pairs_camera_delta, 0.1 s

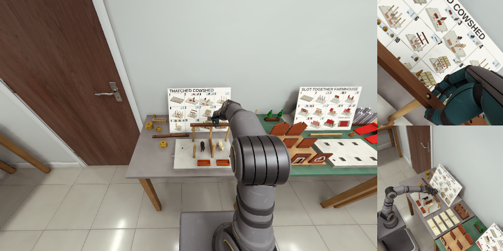R 150 -9 735, -3 71 70, -2 -70 71, 17, tips 13 23 104, 20 52 105, 5 52 105. Base. Camera 662, 0 -74 -68

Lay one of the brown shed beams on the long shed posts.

position x=+0 y=-8 z=-6 grip=+8 thumb thumb_x=+0 thumb_y=-5 thumb_z=+0 index index_x=+0 index_y=+7 index_z=+0 middle middle_x=+0 middle_y=+6 middle_z=+0 | base forward=+0 left=+0 turn_left=+0.0
